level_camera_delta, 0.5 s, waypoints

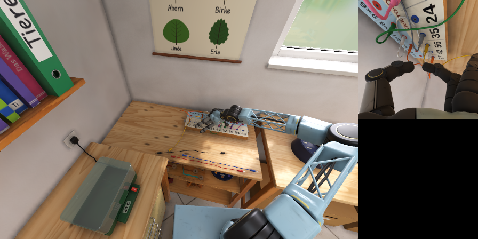R 220 803 802, -42 69 59, -64 24 -73, 17, tips 0 -21 157, 30 124 158, 0 19 160, -30 124 157. Base. Camera 931, 0 72 70, 100 0 0

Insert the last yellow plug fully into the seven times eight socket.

R468442465510484485499t500500500i500500500m500500500r500500500 B500500500
